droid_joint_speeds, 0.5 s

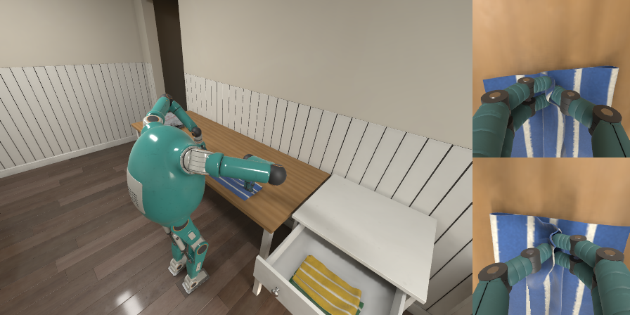R joints 68 70 -80 123 64 -70 -113, 388 -238 835, 18 -1 -98, -98 -12 -18, 0, tips 0 -7 143, 12 9 145, -12 9 145. L joints 97 72 -119 124 -115 47 75, 380 268 835, 19 0 -98, 98 -9 18, 0, tips 0 6 144, 12 -8 145, -12 -7 146. Torso joints 487. Base. Camera -398 -843 1666, 62 59 -52, 71 -70 5

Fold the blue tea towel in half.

[0.00, 0.00, 0.00, 0.00, 0.00, 0.00, 0.00, 1.00, 0.000, 0.000, 0.000, 0.000, 0.000, 0.000, 0.000, 0.000, 0.000, 0.01, 0.00, 0.00, 0.00, 0.01, 0.00, -0.01, 1.00, 0.000, 0.000, 0.000, 0.000, 0.000, 0.000, 0.000, 0.000, 0.000, 0.000, 0.000, 0.000, 0.000]
